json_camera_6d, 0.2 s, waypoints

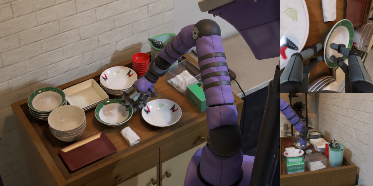R -45 58 1987, -57 77 28, -69 -27 -67, 19, tips 18 -17 146, 18 17 146, -18 18 146, -18 -18 146. Camera 2065, -2 -75 -66
{"arm": {"position": [-0.045, 0.058, 1.987], "rotation": [0.444, 0.578, -0.684, -0.690, -0.267, -0.673], "gripper": 0.019, "thumb": [0.018, -0.017, 0.146], "index": [0.018, 0.017, 0.146], "middle": [-0.018, 0.018, 0.146], "ring": [-0.018, -0.018, 0.146]}}

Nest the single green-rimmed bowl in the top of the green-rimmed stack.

{"arm": {"position": [-0.047, 0.060, 1.988], "rotation": [0.443, 0.580, -0.684, -0.690, -0.266, -0.673], "gripper": 0.018, "thumb": [0.018, -0.016, 0.146], "index": [0.018, 0.017, 0.146], "middle": [-0.018, 0.017, 0.146], "ring": [-0.018, -0.017, 0.146]}}
